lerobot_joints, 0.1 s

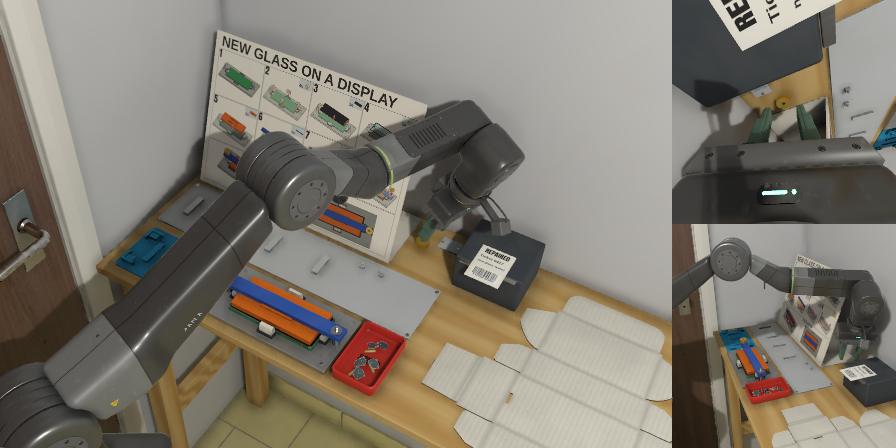R joints 51 70 24 22 90 -92, 530 -555 52, 24 29 -93, -65 76 7, 35. Torso joints 441. Camera -493 -339 1051, 72 -3 -69, -2 -100 2
{"j1.pos": 51.4, "j2.pos": 70.0, "j3.pos": 24.1, "j4.pos": 21.6, "j5.pos": 90.4, "j6.pos": -92.1, "grip.pos": 32, "t1.pos": 440.7}

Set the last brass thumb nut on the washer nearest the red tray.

{"j1.pos": 51.1, "j2.pos": 70.6, "j3.pos": 25.2, "j4.pos": 22.3, "j5.pos": 88.4, "j6.pos": -100.2, "grip.pos": 32, "t1.pos": 440.9}
